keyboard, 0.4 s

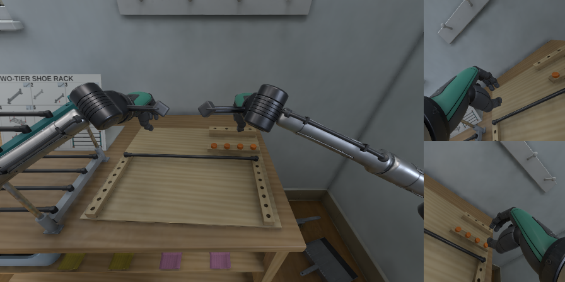R 81 269 448, 1 91 42, 2 -42 91, 23, tips 15 28 124, 24 66 125, 7 65 125, -10 40 66, -22 39 59. L -179 268 456, 0 91 42, -2 42 -91, 23, tips 15 -27 125, 24 -65 126, 6 -65 125, -10 -40 66, -22 -39 59. Base. Head 0 27. Camera 469, 0 60 80, 100 0 0

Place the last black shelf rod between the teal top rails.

R> a25 f74 w23 L> a24 f73 w26 e1 x1
